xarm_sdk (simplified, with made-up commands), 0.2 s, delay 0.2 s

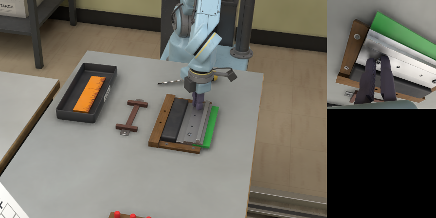R 529 106 33, 0 0 -100, 77 64 0, 9. Camera 1795 258 903, -80 -16 -57, -21 98 3
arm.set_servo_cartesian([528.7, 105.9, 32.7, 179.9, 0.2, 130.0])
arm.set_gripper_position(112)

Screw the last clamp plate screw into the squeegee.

arm.set_servo_cartesian([530.2, 101.9, 31.6, 179.8, 0.3, 76.7])
arm.set_gripper_position(102)
